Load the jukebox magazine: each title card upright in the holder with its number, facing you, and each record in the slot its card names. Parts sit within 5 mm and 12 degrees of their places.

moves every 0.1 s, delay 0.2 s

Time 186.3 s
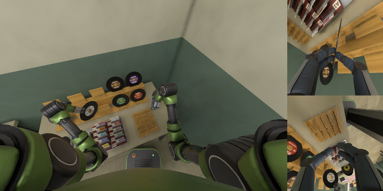C556 R519663334473593474510476403011t500485645i512514647m488514647e553656262 L381672331532589531410518540000t500507644i512494646m488493647e436656253

hold
hold
hold
hold
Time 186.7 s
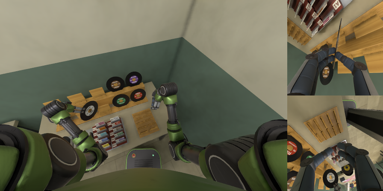C556 R519663334473593474510476403011t500485645i512514647m488514647e552656262 L381672331532590531410518540000t500507644i512494646m488494646e435656253

L499500494
L498500489500499500500
L496502479501497500500
L493503468501493501500
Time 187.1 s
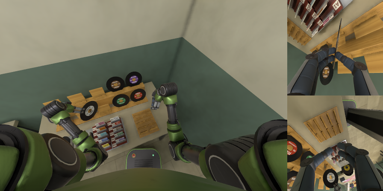C556 R519663334473593474510476403011t500485645i512514647m488514647e552656262 L381672331532590531410518540000t500507644i512494646m488494646e435656253

L490505455502488501500
L487506445502483502500
L485508439502480502500
L483508436502478502500
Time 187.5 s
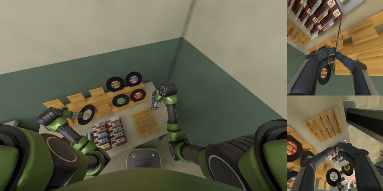C556 R519663334473593474510476403011t500485645i512514647m488514647e552656262 L378673320528589535407517532000t500507644i512494646m488494646e439657248

L482508436502478502500
L481508436502478502500
L480508436502478502500
L480509436502478502500
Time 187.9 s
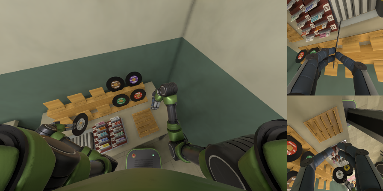C556 R519663335473593474510476403011t500485645i512514647m488514647e552656263 L371676297515588545401514505000t500507644i512494646m488494646e453657240

L480509438502478502500
L480509441502479502500
L482510448502481502500
L485510456502484502500
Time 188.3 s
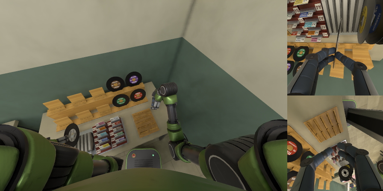C556 R519663335473593474510476403011t500485645i512514647m488514647e552656263 L364679278503587549402513483000t500507644i512494646m488494646e459656240

L489510470501489502500
L494509481
L497506491
hold
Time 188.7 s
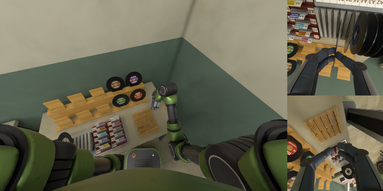C556 R519663335473593474510476403011t500485645i512514647m488514647e552656263 L359683264492586550407511466000t500507644i512494646m488494646e463656244

hold
hold
hold
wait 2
L500500500
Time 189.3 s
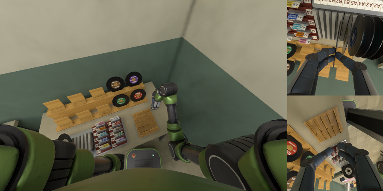C556 R519663335473593474510476403011t500485645i512514647m488514647e552656263 L358684264492586550407511466000t500507644i512494646m488494646e463656244

hold
L500500499
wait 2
L497501498
L493503497500501499500
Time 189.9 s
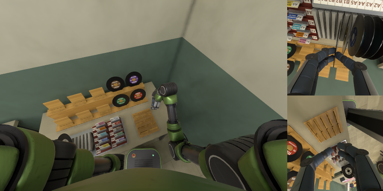C556 R519663335473593474510476403011t500485645i512514647m488514647e552656263 L358684264492586550407511466000t500507644i512494646m488494646e462656244

L493507497
L496511497
L499516498
L501521499
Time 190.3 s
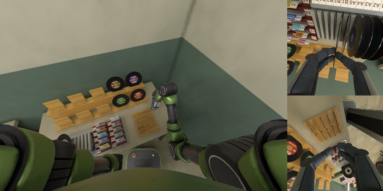C556 R519663335473593474510476403011t500485645i512514647m488514647e552656263 L356686263493586550407512467000t500507644i512494646m488494646e460656244

L502525499
L503527499
L503524499
L503519500
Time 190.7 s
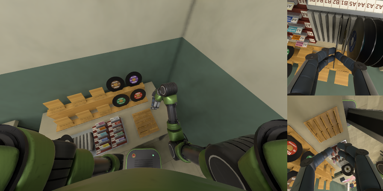C556 R519663335473593474510476403011t500485645i512514647m488514647e552656263 L356694263493586550407512467000t500507644i512494646m488494646e462656244

L502511500
hold
L501501499
hold
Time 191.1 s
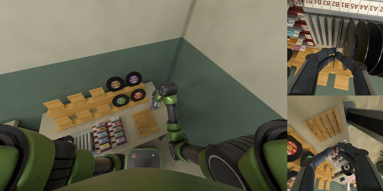C556 R519663335473593474510476403011t500485645i512514647m488514647e552656263 L357699264493586550407512467000t500507644i512494646m488494646e463656244

hold
Lt500492496i500507497m500509496
L501500499t500501500i500501500m500501500
Lt500501500i500499500m500499500
L502499500t500502500i500497500m500497500
L502499500t500503500i500496500m500496500
L503498500t500505500i500494500m500494500
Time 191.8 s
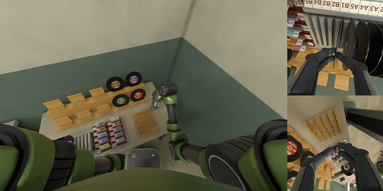C556 R519663335473593474510476403011t500485645i512514647m488514647e552656263 L357700264493586550407512466000t500509645i512493647m488493647e463656244

L503494498
L503489497m500497500
L504484499t500501501i500498500
L508480504500501500500
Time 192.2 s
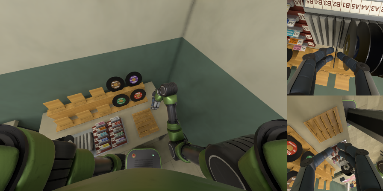C556 R519663335473593474510476403011t500485645i512514647m488514647e552656263 L358699264493586550407512466009t500514645i512488646m488487647e464656244

L515479517500504500500
L522481530500507499500
L530484543499512499500
L538487553499517498500
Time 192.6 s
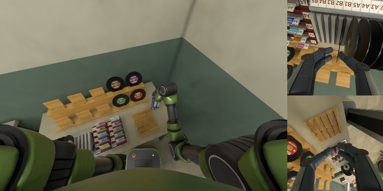C556 R519663335473593474510476403011t500485645i512514647m488514647e552656263 L361692267494587550406511468013t500517646i512486646m488486647e467655243

L545491560499521497500t500482495
L547493561499523498500t500488497
L545494559499523498500t500497499
L544497557499523498500t500501500
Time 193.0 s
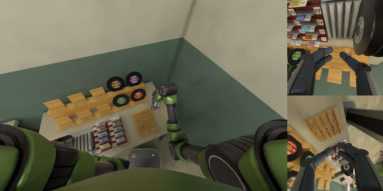C556 R519663335473593474510476403011t500485645i512514647m488514647e552656263 L373688284504588548402513486012t500515645i512486646m488486647e469654236

L543498556499523497500
L544499556499523498500
L545500556499522498500
L547501557499522498500
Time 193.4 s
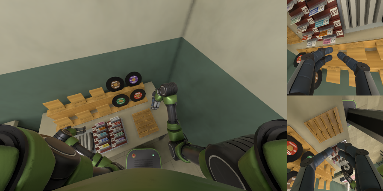C556 R519663335473593474510476403011t500485645i512514647m488514647e552656262 L388687303518588543402515512011t500515645i512486646m488486647e463655230

L548501557499521498500
L548501556498521498500
L548501555499521498500
L548501554499521498500
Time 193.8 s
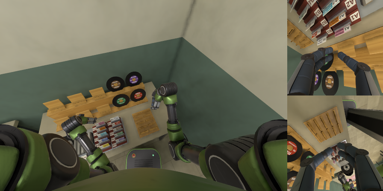C556 R519663335473593474510476403011t500485645i512514647m488514647e552656263 L403688322530589535408517536012t500515645i512486646m488486647e454656232

L549502555499521498500
L549502555499521498500
L550502555498521498500
L550502554498521498500
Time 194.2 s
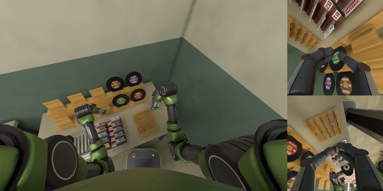C556 R519663335473593474510476403011t500485645i512514647m488514647e552656262 L418688338538589526418519554012t500515645i512486646m488486647e447657239

L550502554499521498500
L550502554499521498500
L550502553499521498500
L550502553499520498500
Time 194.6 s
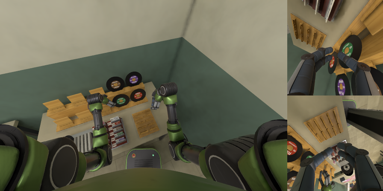C556 R519663334473593474510476403011t500485645i512514647m488514647e552656262 L437690358545589512436522574012t500515645i512486646m488486647e442656259

L550503553499519499500
L551503553499516499500
L551504552500513499500
L549505549500509499500
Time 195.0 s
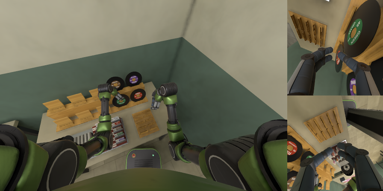C556 R519663334473593474510476403011t500485645i512514647m488514647e552656262 L453691376548588499455525586012t500515645i512486646m488486647e443650279

L544506542
L537508534
L527512521501501500500
L517514510
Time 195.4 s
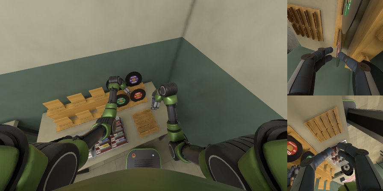C556 R519663334473593474510476403011t500485645i512514647m488514647e552656261 L469693392548587493465527590012t500515645i512486646m488486647e447642295

L510515501
L505512498
L503508498
hold
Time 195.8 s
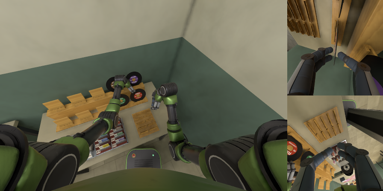C556 R519663334473593474510476403011t500485645i512514647m488514647e552656261 L475697396548587493466526590012t500515645i512486646m488486647e449639298

hold
L500499499
hold
hold
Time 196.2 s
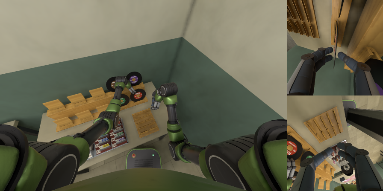C556 R519663334473593474510476403011t500485645i512514647m488514647e552656261 L476700396548587493466526590012t500515645i512486646m488486647e449640298

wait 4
L500500498t500496500i500505500m500506500
hold
Lt500496500i500505500
Lt500496500i500505500m500506499
Lt500496500i500505500
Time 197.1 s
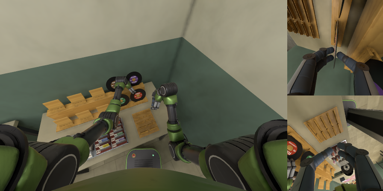C556 R519663334473593474510476403011t500485645i512514647m488514647e552656261 L476700396548587493466526590003t500511645i512490647m488491647e449640297

Lt500496500m500504500
Lt500497498i500503498m500503498
Lt500490495i500508496m500509496
L500495500t500484491i500513493m500514493
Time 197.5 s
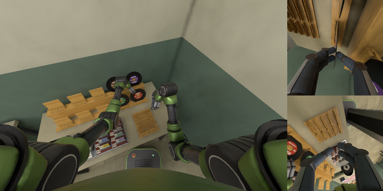C556 R519663334473593474510476403011t500485645i512514647m488514647e552656262 L476700396548587493466526590000t500509646i512493647m488493647e449640297

L499489501t500483491m500514493
L499479502t500483491i500513494m500514493
L498472501
L498467493499499500500
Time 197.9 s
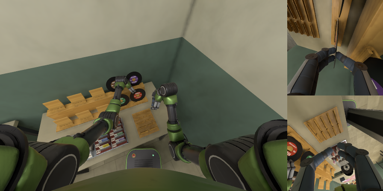C556 R519663334473593474510476403011t500485645i512514647m488514647e552656261 L476698396548587493466526590000t500508644i512494646m488494646e449640298

L496465482498499499500
L488467467497497499500
L479470455497494499500
L469475447497489499500
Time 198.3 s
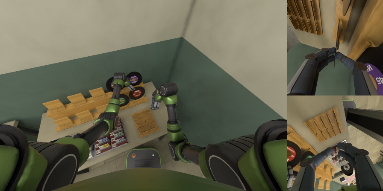C556 R519663334473593474510476403011t500485645i512514647m488514647e552656261 L474686392549587493464527589000t500508644i512494646m488494646e448642294

L463480445497486498500
L459485445498483498500
L456488446498482498500
L455491447498482499500
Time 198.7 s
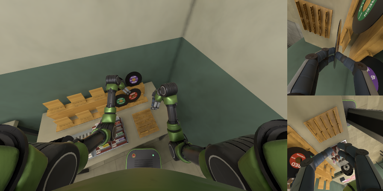C556 R519663334473593474510476403011t500485645i512514647m488514647e552656262 L463678375551586498452530582000t500508644i512494646m488494646e445650279

L454493447498482499500
L453495448499482499500
L452496448499482499500
L452496448500482500500
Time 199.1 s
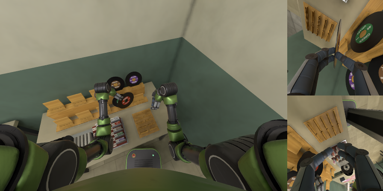C556 R519663334473593474510476403011t500485645i512514647m488514647e552656262 L448676358551586508436532570000t500508644i512494646m488494646e442655262

L452497449500482500500
L452498449501482501500
L452499449502482501500
L452499449502482502500
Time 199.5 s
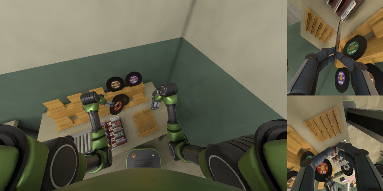C556 R519663334473593474510476403011t500485645i512514647m488514647e552656262 L431675342549585519423532555000t500508644i512494646m488494646e444657247

L452500449502481503500
L453501449502481503500t500485493m500515493
L453501449502481504500
L453502449502480505500
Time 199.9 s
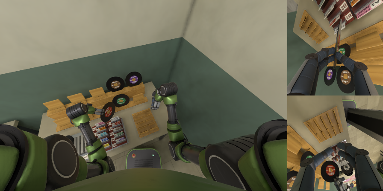C556 R519663335473593474510476403011t500485645i512514647m488514647e552656262 L417674327542585530413529540000t500508644i512494646m488494646e449657238

L454502448502480505500
L454503448502479506500
L455503447502479506500
L455504447502478506500
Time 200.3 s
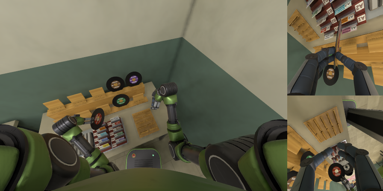C556 R519663335473593474510476403011t500485645i512514647m488514647e552656262 L399675308529586542404523517000t500508644i512494646m488495646e461655230

L455504447502478506500
L456506446502479507500
L457507446501479507500
L459508445500481506500
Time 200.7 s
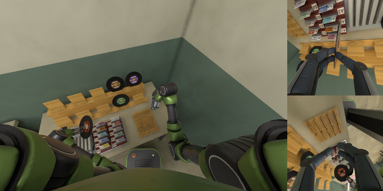C556 R519663335473593474510476403011t500485645i512514647m488514647e552656263 L383676291511586550402517493000t500508644i512494646m488495646e469654233

L461509446500484505500
L467511451500488504500
L473513458500492503500
L483513470
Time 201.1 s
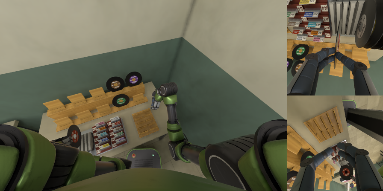C556 R519663335473593474510476403011t500485645i512514647m488514647e552656263 L370679274497586551404511474000t500508644i512494646m488495646e471654240

L490511482
L496507491499499501500
L499503496
hold
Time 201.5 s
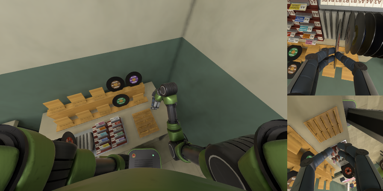C556 R519663335473593474510476403011t500485645i512514647m488514647e552656263 L365683266494586551405510471000t500508644i512494646m488495646e469655243

hold
hold
hold
L496503498501501499500
